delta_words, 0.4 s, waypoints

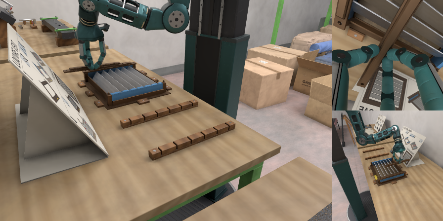R -265 299 914, 0 100 0, 52 0 -85, 10, tips 0 -24 153, 7 4 152, -7 4 152. Base. Camera 399, 0 47 88, 100 -1 0

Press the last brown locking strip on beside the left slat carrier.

R right 116 down 18 near 69 tipnear 4 ccw 1 tipright 4 close 10t500507498i494496497m505496497 B500500500
